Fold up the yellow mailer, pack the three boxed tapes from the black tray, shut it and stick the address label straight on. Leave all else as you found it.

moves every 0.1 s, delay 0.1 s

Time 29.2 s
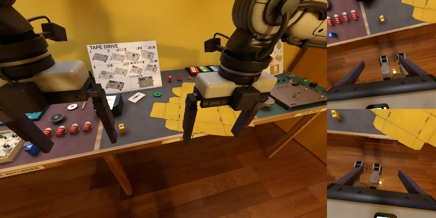C541 R531567301500600500598500518128e605511292 L454560291500600500598500518128e387510261

hold
B500500497
B500500490
B500500480
R501500500 B500500469
B500500460
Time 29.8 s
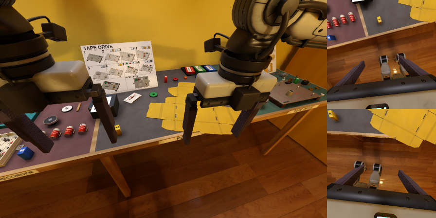C541 R531567301500600500598500518128e605511292 L454560291500600500598500518128e387510261

L501500500 B500500451
B500500444
B500500437
B500500432
R501500500 B500500428
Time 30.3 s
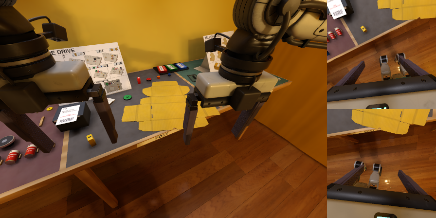C541 R531567301500600500598500518128e605511292 L454560291500600500598500518128e387510262

L501500501 B500500425
B500500422
L500500500 B500500422
B500500424
B500500426
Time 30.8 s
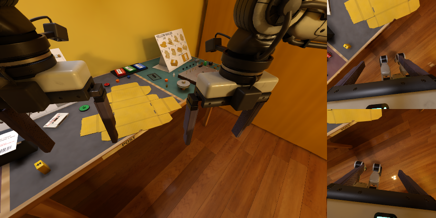C541 R532567301500600500598500518128e603511295 L454560291500600500598500518128e386510258

B500500430
B500500435
B500500441
B500500448
B500500457
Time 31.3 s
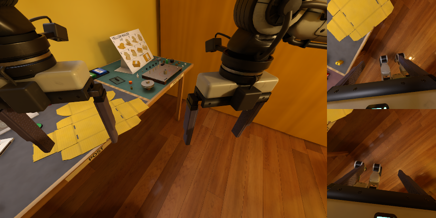C541 R532567301500600500598500518128e604511294 L454560291500600500598500518128e386510259

R499500500 B500500466
L499500500 B500500475
B500500485
R499500500 L499500499 B501500494
B507500500
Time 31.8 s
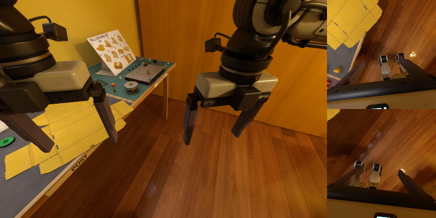C541 R531567301500600500598500518128e605511292 L454560291500600500598500518128e387510261

B519500501
B532500500
B543500500
B551500500
B557500500
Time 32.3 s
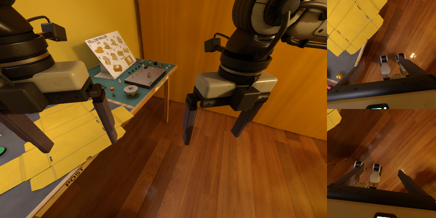C541 R531567301500600500598500518128e605511292 L454560291500600500598500518128e387510262

B561500500
B562500500
B561500500
B557500500
B550500500
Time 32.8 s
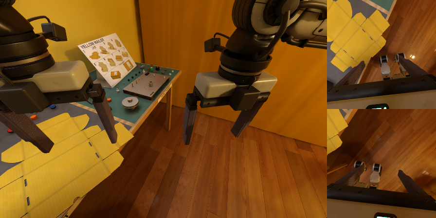C541 R531567301500600500598500518128e606511289 L454560291500600500598500518128e387510258

B540500500
B529500500
B518500500
hold
B500500507
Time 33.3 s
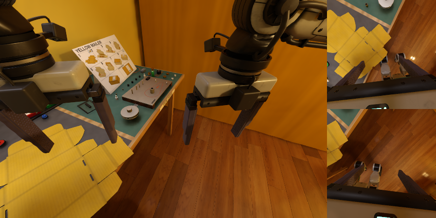C541 R531567300500600500598500518128e605511292 L454560291500600500598500518128e387510261

B499500519
L499500500 B500500532
B500500543
R499500500 B500500553
B501500561
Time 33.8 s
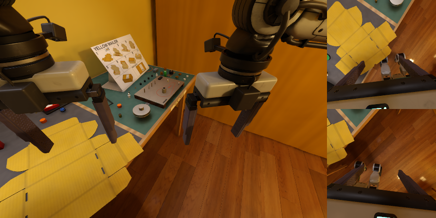C541 R531567301500600500598500518128e605511292 L454560291500600500598500518128e387510261

L499500500 B501500567
B500500571
B500500574
L500500499 B500500574
B500500571
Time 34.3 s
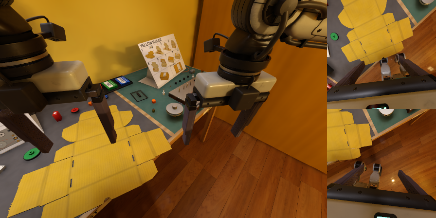C541 R531567301500600500598500518128e605511292 L453560291500600500598500518128e387510261

B500500566
B500500560
B500500552
B500500542
B500500531
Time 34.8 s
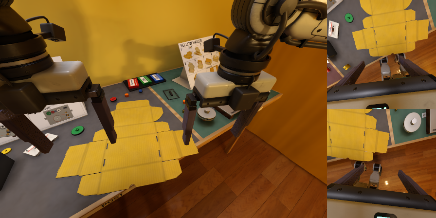C541 R531567301500600500598500518128e605511292 L453560291500600500598500518128e387510261

L501500500 B500500519
R501500500
L501500501
hold
L500500500
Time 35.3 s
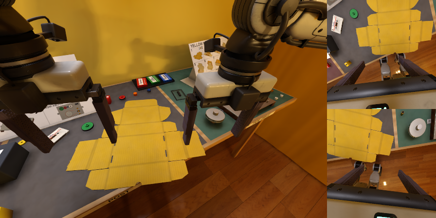C541 R531567301500600500598500518128e605511292 L454560291500600500598500518128e387510261

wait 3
L500500501
L502501503501500499500
L505503507503501498500
L507504512504502497500
L510506517506502495500
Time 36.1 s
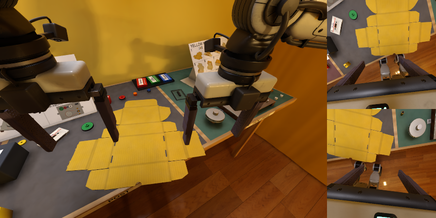C541 R531567301500600500598500518128e605511292 L455561293502600503599498516128e387511262

L513507522508502494500
L515506527510503493500
L518505531512504492500
L520504535515506492500e498507501
L522503538517507491500
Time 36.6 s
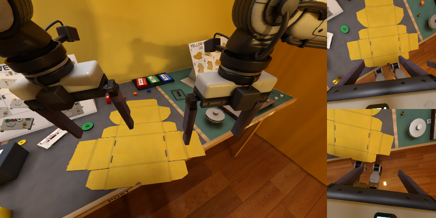C541 R531567301500600500598500518128e605511292 L463564308515597520598483508128e386516264

L524500541519508490500
L526496542521509490500
L527492542523511491500
L527487542525512491500
L524482544528512492500e497515500
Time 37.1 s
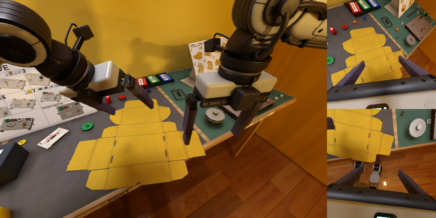C541 R531567301500600500598500518128e605511292 L476563328535581547594469484128e386523265

L515478547530511495500e496517499
L503475550531509499500
L494475551532507502500
L489477547533506505500
L487481539534507509500
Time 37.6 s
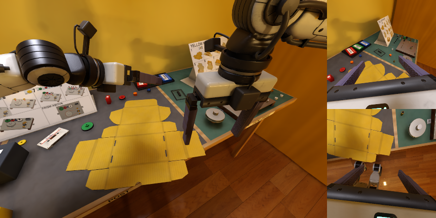C541 R531567301500600500598500518128e605511292 L481549357551541576585487449128e384534265

L487486531534507513500
L488492523533508516500
L491500515532509519500
L494507507532510522500
L497502499535512526500
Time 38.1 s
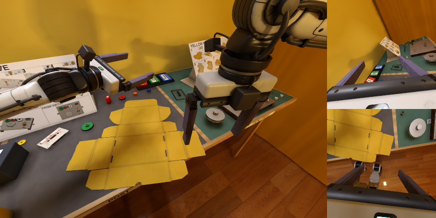C541 R531567301500600500598500518128e605511292 L476545370557509581573540444128e383544263

L499485491542514532500
L500472484547515537500
L499473480549514539500
L497482477548514539500
L496497476544515539500
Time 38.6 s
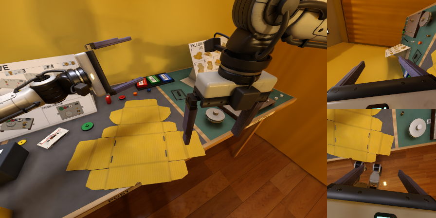C541 R531567301500600500598500518128e605511292 L475537364578493563514599494128e380546260

L500510473538518538500
L510522469530522536500
L514530466523525534500e506476510
Re499499500 L509534466518525533500e508470511
L498533468515524531500e509469510
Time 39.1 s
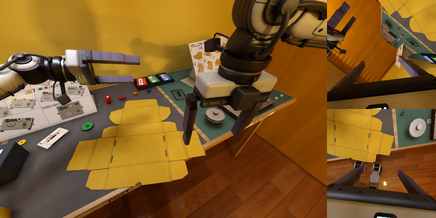C541 R531567301500600500598500518128e605511292 L477546347592527528462563567128e381535262

L488532471512524529500e510472509
L479528475510522528500e509473506
L473523479508520526500e508474503
L469518481505518524500e509475503
L467514484503516522500e508478501
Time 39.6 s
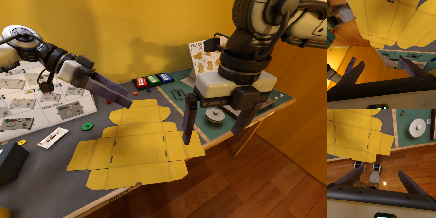C541 R531567301500600500598500518128e605511292 L467562332572569502472527592128e385521265

L467509487502514520500e508481501
L469505489501512517500e507483500
L472502490501510514500e506484500
L476500492500508512500
L481499493499506510500
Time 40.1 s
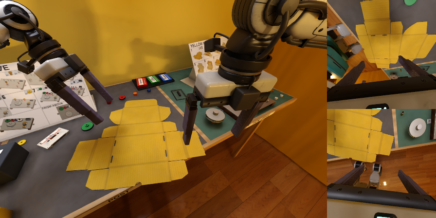C541 R531567301500600500598500518128e605511292 L451565326547588491486517598128e388513264

L486499495499504507500
L491499498500502504500
L496499499500501502500
L499500500
hold
